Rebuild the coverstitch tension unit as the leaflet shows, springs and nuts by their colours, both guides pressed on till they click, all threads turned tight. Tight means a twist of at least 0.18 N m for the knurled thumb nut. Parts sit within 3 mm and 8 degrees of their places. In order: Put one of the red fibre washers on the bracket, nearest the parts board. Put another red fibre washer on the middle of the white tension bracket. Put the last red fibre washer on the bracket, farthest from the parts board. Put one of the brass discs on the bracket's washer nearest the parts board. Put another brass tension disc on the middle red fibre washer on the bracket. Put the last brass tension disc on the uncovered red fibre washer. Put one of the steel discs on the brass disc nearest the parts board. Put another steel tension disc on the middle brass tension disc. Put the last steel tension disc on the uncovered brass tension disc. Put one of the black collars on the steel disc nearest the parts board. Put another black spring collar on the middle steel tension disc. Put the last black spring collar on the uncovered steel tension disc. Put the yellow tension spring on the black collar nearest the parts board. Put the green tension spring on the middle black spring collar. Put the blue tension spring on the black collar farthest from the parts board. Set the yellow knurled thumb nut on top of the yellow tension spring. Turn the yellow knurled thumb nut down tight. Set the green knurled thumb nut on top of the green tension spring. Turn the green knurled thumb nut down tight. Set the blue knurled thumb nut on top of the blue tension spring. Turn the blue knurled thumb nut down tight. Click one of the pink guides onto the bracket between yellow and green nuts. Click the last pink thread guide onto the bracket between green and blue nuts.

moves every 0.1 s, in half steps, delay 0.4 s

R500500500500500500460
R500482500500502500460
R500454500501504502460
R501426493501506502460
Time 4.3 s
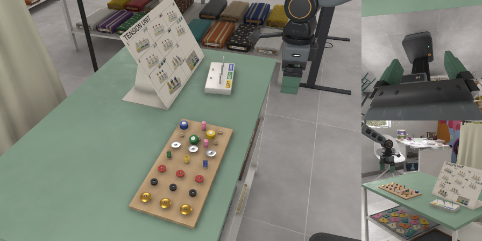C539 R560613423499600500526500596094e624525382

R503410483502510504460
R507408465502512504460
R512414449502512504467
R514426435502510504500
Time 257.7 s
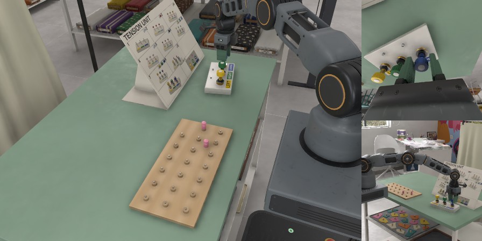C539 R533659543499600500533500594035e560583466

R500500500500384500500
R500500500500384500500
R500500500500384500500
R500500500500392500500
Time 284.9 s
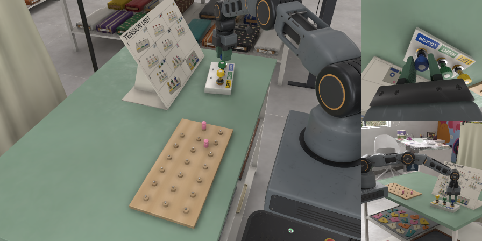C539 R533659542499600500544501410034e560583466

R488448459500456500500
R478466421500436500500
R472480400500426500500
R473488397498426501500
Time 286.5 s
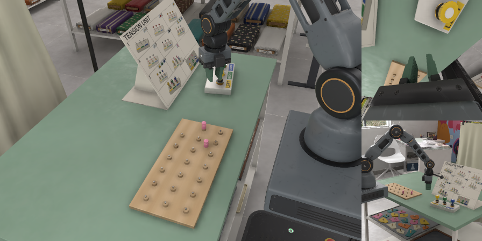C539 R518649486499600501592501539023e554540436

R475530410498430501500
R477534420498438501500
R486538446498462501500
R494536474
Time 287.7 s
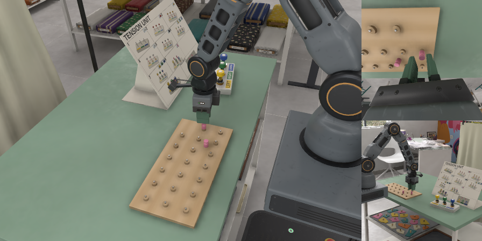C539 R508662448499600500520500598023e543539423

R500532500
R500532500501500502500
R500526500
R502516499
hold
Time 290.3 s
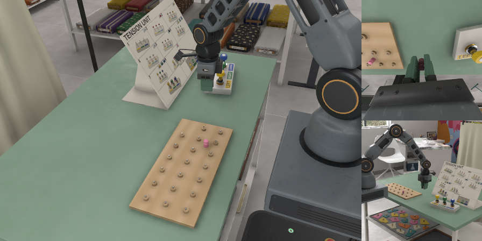C539 R513652481499600499521501598014e550540434

R516514608502500499500
R514536585
R507556559
R502560530
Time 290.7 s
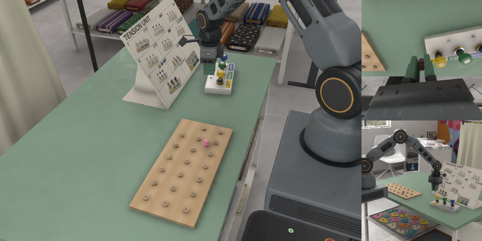C539 R516651504499600499520501598014e552549445

R501550511
R500530500
R499512498
hold
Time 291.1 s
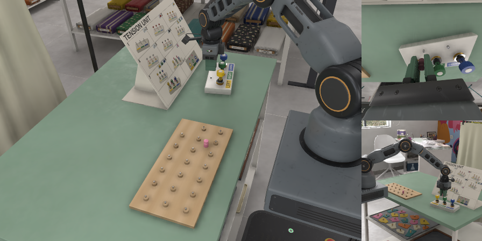C539 R518659520500600500520500598014e552563456

hold
hold
hold
R499502498
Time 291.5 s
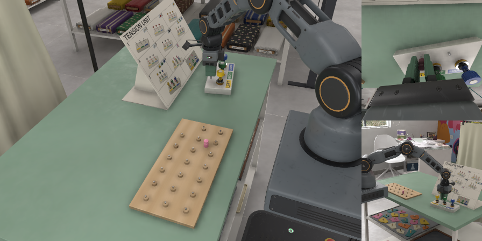C539 R519664521499600500520500598014e552568458

R499504498
R499508498
R500510500
R500510500
R500508500
R500508500
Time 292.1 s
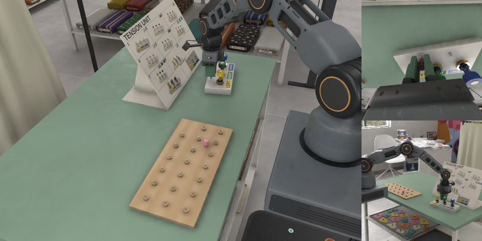C539 R518665521499600500520500598014e551568458

hold
hold
hold
R500506500
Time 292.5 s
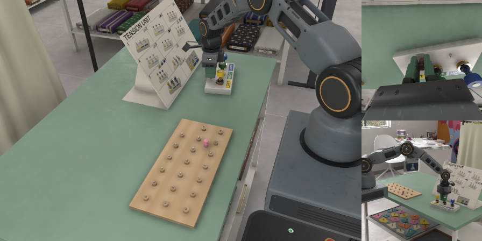C539 R518666521499600500520500598014e551569458

R500512500
R500516500
R500518500
hold
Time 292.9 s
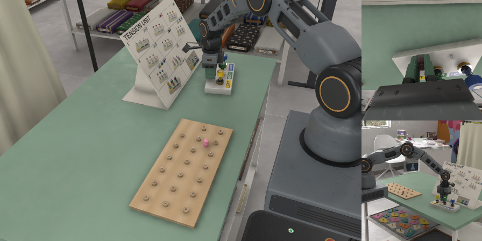C539 R518667521499600500520500598014e551570458

hold
R499508498
R499502498
R499498498
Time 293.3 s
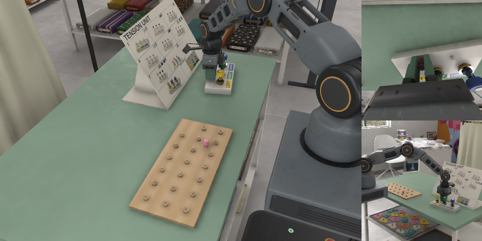C539 R518668521499600500520500598014e551571459

R500494500
hold
R497494499
R499494498
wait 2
R497496499
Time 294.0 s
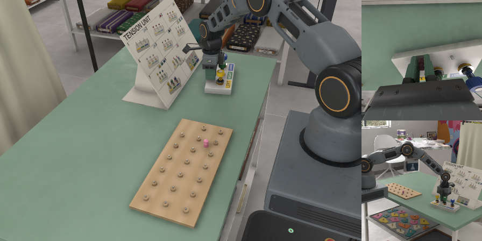C539 R518668521499600500520500598014e551570458

R497498499500500500510
R497498499500500500509
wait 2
R503496501
R503470501
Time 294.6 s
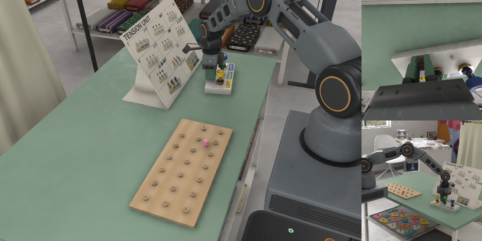C539 R518668521499600500520500598014e551570458

R502438499
R498416487500494500500
R497416472500488500500
R494440438500486500500
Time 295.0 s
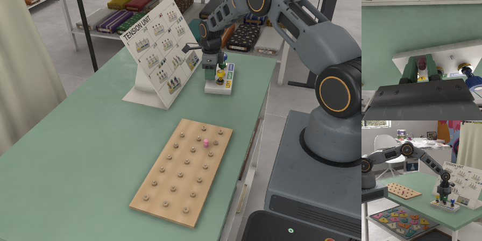C539 R518667521499600500520500598023e551570458

R490468409498486501500
R486488393498484501500
R488494392500484500500
R487498390500484500500
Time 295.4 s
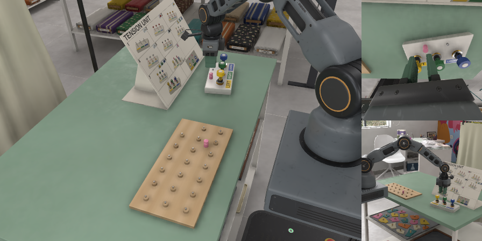C539 R518651517499600501515499599023e553559453

R487500390498484501500
R487502390497484499500
R487504390499486498500
R487506390500486500500
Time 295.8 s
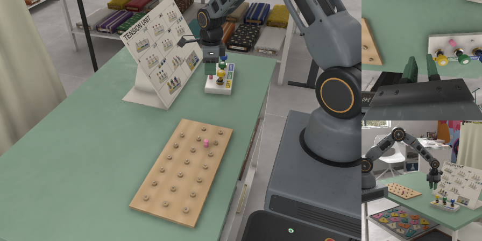C539 R516648495499600501504499600023e553545442

R488510392498484501500
R488512392498484501500
R486516393498484501500
R487520394498484501500
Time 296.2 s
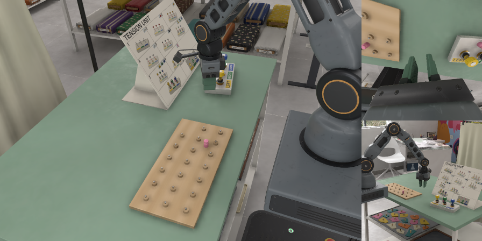C539 R513648475499600500495499600023e552537430

R488526396500486500500
R489536403500486500500
R489544416498484501500
R493546445498486501500
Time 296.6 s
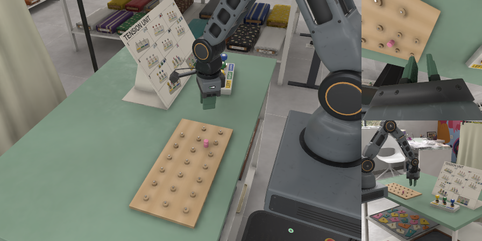C539 R510651449498600500482500598023e551533420

R496542475498488501500
R498526492
hold
R500500500
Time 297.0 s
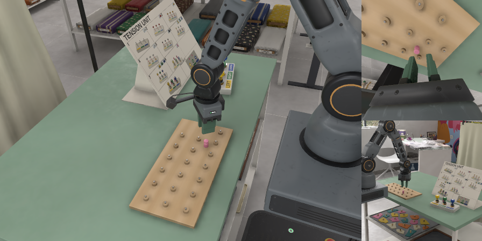C539 R509658432498600500473499596023e545533414

hold
hold
hold
R500512500501500497500
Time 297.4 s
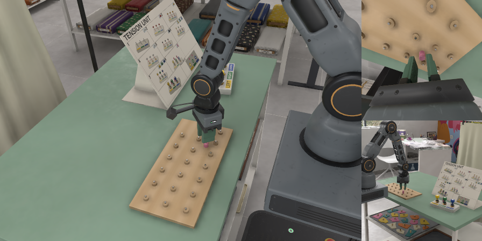C539 R508664428498600500468500595023e541536414

R501524502
R499532503
R501532502
R500526500
R500516500
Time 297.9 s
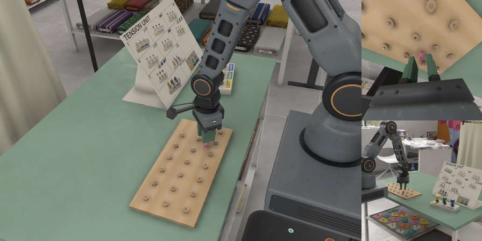C539 R508664429499600500468500595023e540537414

R500506500
hold
R500500500500500500485
hold
